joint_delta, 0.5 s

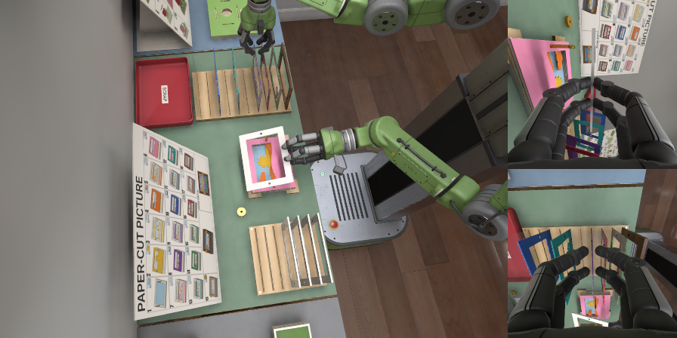R joints 17 -13 70 49 130 134 -67, 489 -324 162, 0 0 -100, -100 0 0, 9, tips 18 -13 147, 18 12 147, -18 12 147, -18 -12 146. L joints -57 -20 1 101 85 67 70, 442 13 118, 96 1 -27, 27 0 96, 0, tips 18 6 145, 18 -7 146, -18 -7 146, -18 6 146. Torso joints 806. Base. Camera 621 342 941, -9 -34 -94, -99 13 5

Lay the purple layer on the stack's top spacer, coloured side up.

R500499500500500500500501i500500500m500500500r500500500 L415554447378305605668500t500471481i500542467m500541468r500459468 B500500500
